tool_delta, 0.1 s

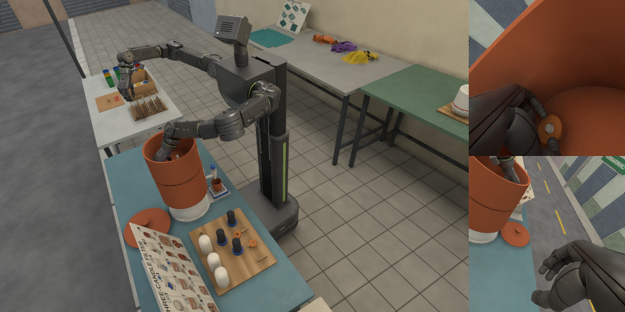R -610 673 1276, 0 100 0, -19 0 -98, 22, tips 13 22 105, 20 57 105, 5 56 105, -8 34 56, -18 33 50. L -411 832 892, 0 100 0, 89 0 47, 19, tips 13 -15 91, 15 -56 92, 5 -38 54, -9 -35 48, -18 -35 44. Base. Camera 1858, -7 66 75, 99 11 0

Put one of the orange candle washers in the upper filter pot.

R500500500500500500501t500499499i500500500m500500500r500500500l500500499 L500501505500500500485t500498499i501505498m500500500r500500500l500501501 B500500500
